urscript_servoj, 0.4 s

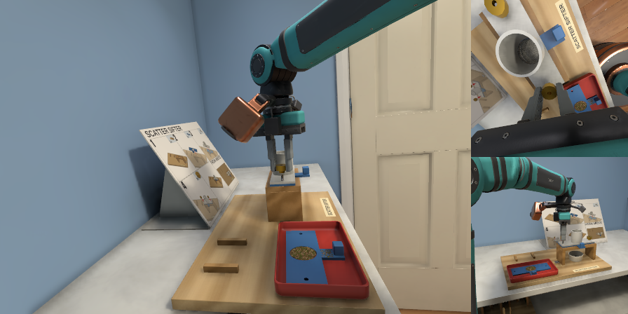R joints -6 0 101 0 79 -121, 653 60 150, 0 0 -100, -81 -59 0, 25. Camera 162 400 279, 90 -41 -16, -43 -90 -10
servoj([-0.1002, 0.0015, 1.7577, 0.0004, 1.3821, -2.1035])
rq_move(197)

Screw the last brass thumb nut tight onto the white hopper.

servoj([-0.1005, 0.0027, 1.7678, 0.0005, 1.3709, -2.1029])
rq_move(220)
